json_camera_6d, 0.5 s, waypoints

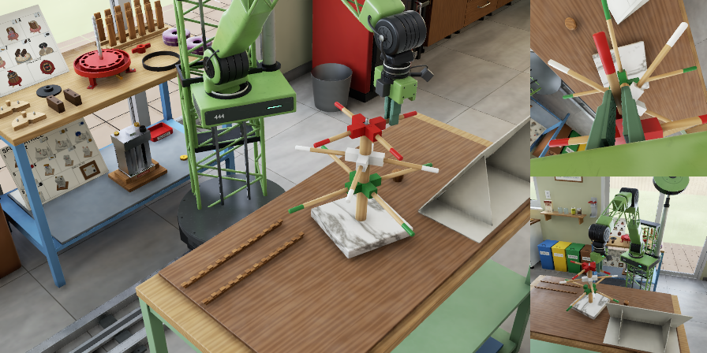R 314 -131 1605, 3 81 58, 43 51 -74, 11. Base. Camera 1972, -4 -81 -58
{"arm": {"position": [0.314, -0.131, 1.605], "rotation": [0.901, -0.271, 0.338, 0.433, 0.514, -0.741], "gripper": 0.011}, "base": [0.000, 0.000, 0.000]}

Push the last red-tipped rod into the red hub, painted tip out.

{"arm": {"position": [0.314, -0.131, 1.605], "rotation": [0.901, -0.270, 0.339, 0.433, 0.514, -0.741], "gripper": 0.021}, "base": [0.000, 0.000, 0.000]}
